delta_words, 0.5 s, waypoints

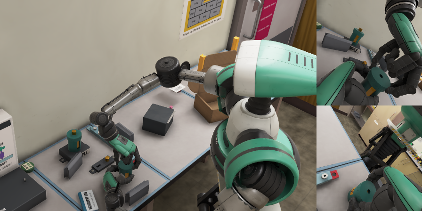R -16 1137 1179, 2 100 -8, 98 -4 -21, 48, tips 16 15 124, 24 78 125, 5 78 125, -10 43 56, -22 42 51. L -19 1181 1174, 56 30 77, 81 0 -59, 46, tips 16 -15 125, 24 -76 126, 7 -77 125, -10 -43 56, -22 -42 51. Base. Camera 1220, 6 58 81, 100 -9 0

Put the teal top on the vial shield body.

R right 1 down 1 near 1 cw 19 close 15t504544485i497476494m501477492r500500500l500500500 L right 2 away 1 tipaway 0 close 16t503463488i497520494m499519493r500501501l501501500 B500500500
